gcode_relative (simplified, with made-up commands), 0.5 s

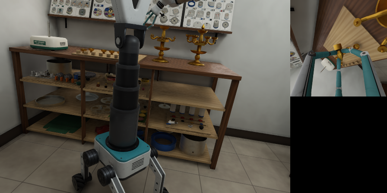R 481 -502 1060, 59 23 -77, -66 68 -30, 22, tips 0 -12 197, 17 7 199, -18 11 198. Base. Camera -734 568 1016, 68 -66 -33, -67 -74 10

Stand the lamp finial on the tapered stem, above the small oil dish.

G91 G1 X-84.1 Y-43.1 Z57.2 A37.4 B6.9 C-19.7 S6.7
M100 (thumb) 1.0 -1.7 0.1
M100 (middle) -1.5 -0.8 -0.5
